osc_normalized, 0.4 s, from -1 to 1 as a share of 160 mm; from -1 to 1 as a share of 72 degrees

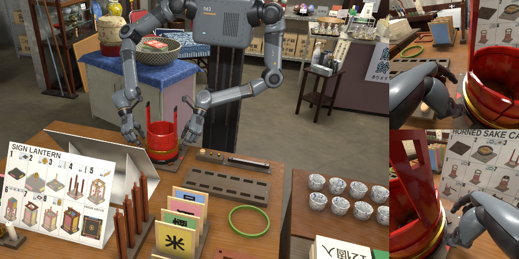R 492 -265 93, -14 50 -85, 99 13 -8, 33, tips 17 12 123, 27 80 125, 6 44 74, -13 41 66. L 427 -70 98, 15 -45 -88, -89 -45 8, 33, tips 17 -12 123, 27 -80 125, 6 -43 74, -13 -40 67. Base. Camera 1661 328 938, -82 -23 -51, -29 96 4

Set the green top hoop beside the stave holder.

[0.037, -0.105, 0.103, 0.000, 0.000, 0.000, 0.32, -0.002, 0.008, -0.002, 0.000, 0.000, 0.000, 0.000, 0.000, 0.000, 0.000, 0.000, 0.000, -0.028, 0.104, 0.108, 0.000, 0.000, 0.000, 0.32, -0.001, -0.006, 0.000, 0.000, 0.000, 0.000, 0.000, 0.000, 0.000, 0.000, 0.000, 0.000, 0.000, 0.000, 0.000]
